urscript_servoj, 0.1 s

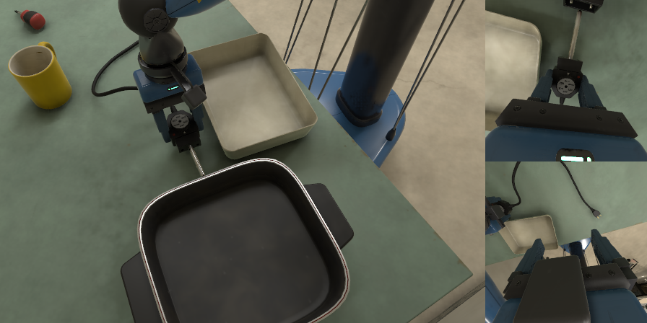R joints -30 23 90 0 -113 30, 499 26 1059, 0 0 -100, 0 -100 0, 94. L joints 2 24 51 -8 -75 -89, 561 261 857, 0 14 -99, 100 1 0, 49. Torso joints 845. Camera 615 664 1403, -19 -47 -86, -92 39 -1
servoj([-0.5238, 0.4064, 1.5713, -0.0002, -1.9778, 0.5237]) # right
rq_move(0) # right
servoj([0.0287, 0.4239, 0.8941, -0.1454, -1.3157, -1.5514]) # left
rq_move(122) # left
set_torso([0.845])

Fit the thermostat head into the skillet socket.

servoj([-0.5242, 0.4058, 1.5724, -0.0003, -1.9782, 0.5241]) # right
servoj([0.0442, 0.4305, 0.8707, -0.1454, -1.2935, -1.5631]) # left
rq_move(149) # left
